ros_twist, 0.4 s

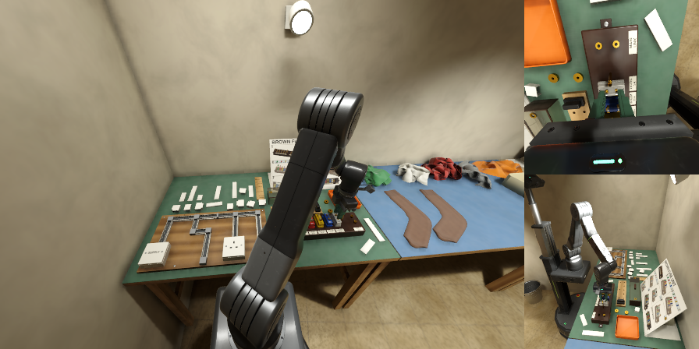R 403 -378 97, 0 0 -100, -100 -1 0, 22. Base. Camera -82 -8 704, 79 -6 -61, -7 -100 0

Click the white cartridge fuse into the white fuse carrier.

twist: {linear: {x: -0.001, y: 0.003, z: -0.017}, angular: {x: 0.00, y: 0.00, z: 0.00}}
gripper: {position: 0.017}
cmd_vel: {linear: {x: 0.000, y: 0.000}, angular: {z: 0.000}}
